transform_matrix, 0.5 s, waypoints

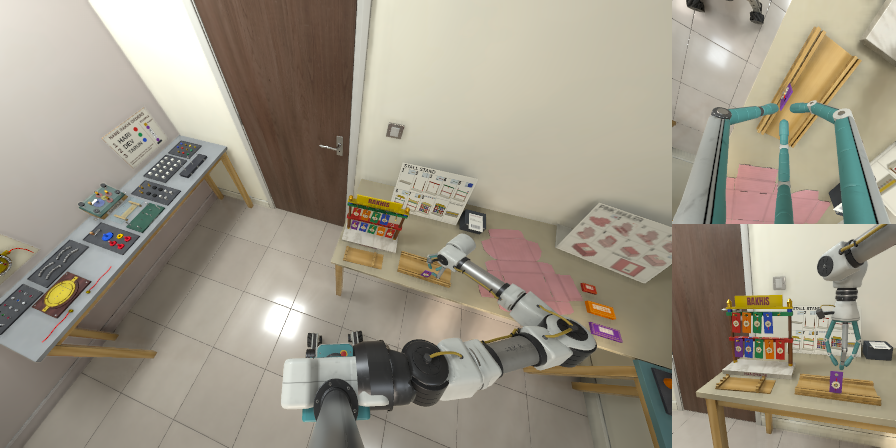R 424 -505 127, 4 -1 -100, 93 -35 4, 21, tips 0 -17 199, 15 9 200, -15 9 199. Base. Camera 45 -14 1195, 53 -1 -85, -3 -100 -1
matrix: 0.353 0.935 0.038 0.424 0.936 -0.352 -0.015 -0.505 0.000 0.041 -0.999 0.127; gripper: 0.021; thumb: 0.000 -0.017 0.199; index: 0.015 0.009 0.200; middle: -0.015 0.009 0.199
base: 0.000 0.000 0.000

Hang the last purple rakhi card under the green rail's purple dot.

matrix: 0.353 0.935 0.038 0.426 0.936 -0.352 -0.015 -0.505 0.000 0.041 -0.999 0.099
